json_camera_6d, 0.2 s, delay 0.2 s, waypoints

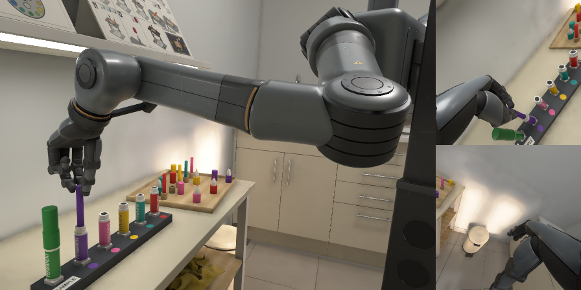R 442 -147 1301, -4 98 19, -70 -16 70, 96, tips 17 -13 122, 29 106 123, 6 107 125, -18 107 121. L -249 74 559, -5 99 13, 80 12 -58, 2, tips 20 -35 124, 24 -53 121, 6 -54 120, -13 -40 67. Base. Camera 358, 4 -98 -18
{"right": {"position": [0.442, -0.147, 1.301], "rotation": [-0.713, 0.106, -0.693, -0.700, -0.160, 0.696], "gripper": 0.096, "thumb": [0.017, -0.013, 0.122], "index": [0.029, 0.106, 0.123], "middle": [0.006, 0.107, 0.125], "ring": [-0.018, 0.107, 0.121]}, "left": {"position": [-0.249, 0.074, 0.559], "rotation": [0.593, -0.076, 0.802, 0.804, 0.115, -0.583], "gripper": 0.002, "thumb": [0.020, -0.035, 0.124], "index": [0.024, -0.053, 0.121], "middle": [0.006, -0.054, 0.120], "ring": [-0.013, -0.040, 0.067]}, "base": [0.000, 0.000, 0.000]}

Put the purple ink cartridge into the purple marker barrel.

{"right": {"position": [0.442, -0.147, 1.301], "rotation": [-0.707, 0.101, -0.700, -0.706, -0.158, 0.690], "gripper": 0.096, "thumb": [0.017, -0.013, 0.122], "index": [0.029, 0.106, 0.124], "middle": [0.006, 0.107, 0.125], "ring": [-0.018, 0.107, 0.121]}, "left": {"position": [-0.249, 0.074, 0.559], "rotation": [0.592, -0.076, 0.802, 0.804, 0.121, -0.582], "gripper": 0.000, "thumb": [0.021, -0.045, 0.121], "index": [0.024, -0.048, 0.119], "middle": [0.006, -0.051, 0.118], "ring": [-0.013, -0.040, 0.066]}, "base": [0.000, 0.000, 0.000]}
